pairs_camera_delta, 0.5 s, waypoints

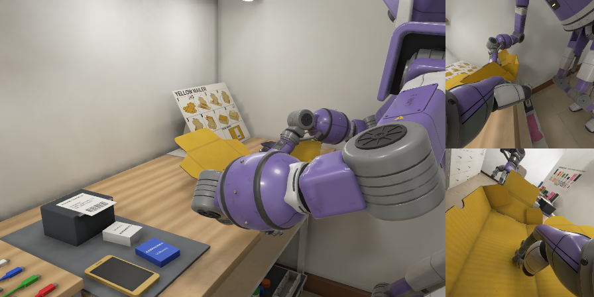R 170 110 1108, -7 97 25, -78 10 -61, 0, tips 11 44 120, 23 46 124, 4 53 124, -13 51 122. L 74 208 754, 17 90 41, -42 44 -79, 19, tips 61 -71 94, 22 -103 123, 4 -108 125, -13 -106 120. Base. Camera 1214, 0 -96 -28

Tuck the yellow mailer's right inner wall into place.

R: position x=+3 y=+12 z=+4 rotation rx=+0.2 ry=+0.3 rz=-1.2 grip=+1 thumb thumb_x=+0 thumb_y=+1 thumb_z=+0 index index_x=+1 index_y=+3 index_z=+1 middle middle_x=+0 middle_y=+0 middle_z=+1 ring ring_x=+0 ring_y=+1 ring_z=+0 | L: position x=-77 y=-69 z=-2 rotation rx=+1.6 ry=+2.7 rz=+6.0 grip=+18 thumb thumb_x=-46 thumb_y=+46 thumb_z=+30 index index_x=-1 index_y=+33 index_z=+3 middle middle_x=+0 middle_y=+26 middle_z=+0 ring ring_x=+0 ring_y=+27 ring_z=+1 | base forward=+0 left=+0 turn_left=+0.0
